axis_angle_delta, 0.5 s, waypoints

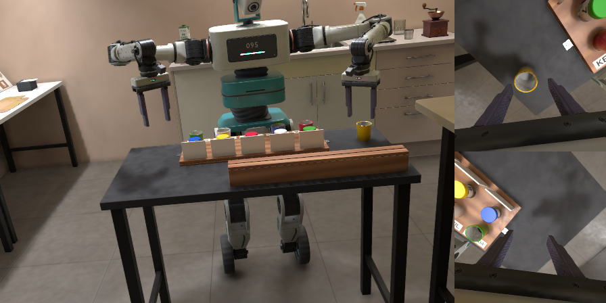R 401 -399 184, 0 0 -100, 47 -88 0, 74. L 380 370 105, -8 5 -100, -60 -80 1, 77. Base. Camera 1979 -220 642, -93 4 -36, 8 99 -10

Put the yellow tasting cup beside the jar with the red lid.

right position: 0.0 0.0 0.0
left position: 0.5 1.2 -1.3; rotation: 0.93 -0.34 -0.17 0.7
base: 0.0 0.0 0.0
